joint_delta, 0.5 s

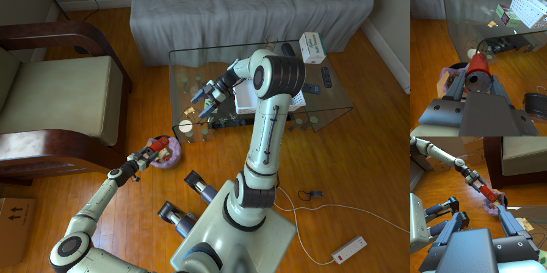R joints 52 13 8 103 43 75 -127, 285 -335 708, 30 76 -58, 86 -48 -17, 85. L joints 21 71 39 83 8 22 -102, 412 -73 471, 11 -83 -55, -98 -19 10, 56. Torso joints 87. Camera 18 -45 1339, 23 -30 -93, -79 -62 0

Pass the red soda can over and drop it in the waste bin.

L525660555406464394414497
